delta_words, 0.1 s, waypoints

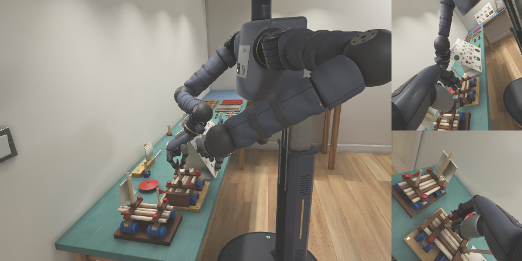R -95 453 895, 0 100 0, -100 0 -6, 0, tips 14 40 124, 24 57 125, 6 53 125, -10 40 64, -22 40 58. L 34 352 704, -5 92 39, 12 39 -91, 20, tips 15 -29 125, 23 -64 125, 7 -65 125, -10 -40 66, -21 -39 60. Base. Camera 620, -2 33 94, 100 7 0

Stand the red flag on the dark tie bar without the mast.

R down 4 tipaway 0 close 1t501501499i499499500m500500500r500500500l500500500 L right 0 tipaway 0 close 1t500500500m500500500r500499499l501500499 B500500500
